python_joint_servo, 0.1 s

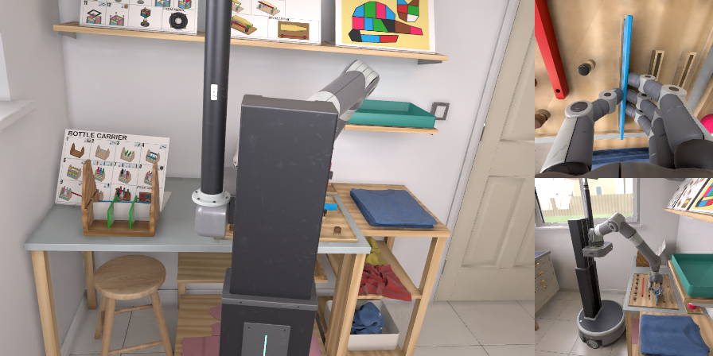R joints 42 65 32 90 -61 40 -1, 642 -179 51, 9 1 -100, 99 11 9, 0, tips 0 -12 175, 30 11 178, 0 11 178, -30 11 178. Torso joints 845. Base. Camera -971 51 814, 92 -2 -38, 1 -100 9
arm.servo_j([0.725, 1.140, 0.567, 1.575, -1.067, 0.700, -0.010])
arm.gripper.move(0.000)
arm.move_thumb(0.000, -0.012, 0.175)
arm.move_index(0.030, 0.011, 0.178)
arm.move_middle(0.000, 0.011, 0.178)
arm.move_ring(-0.030, 0.011, 0.178)
torso.move(0.845)
base.move(0.000, 0.000, 0.000)

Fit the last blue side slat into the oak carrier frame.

arm.servo_j([0.741, 1.097, 0.590, 1.603, -1.054, 0.725, -0.060])
arm.gripper.move(0.001)
arm.move_thumb(0.000, 0.017, 0.159)
arm.move_index(0.030, -0.004, 0.171)
arm.move_middle(0.000, -0.006, 0.170)
arm.move_ring(-0.030, -0.004, 0.171)
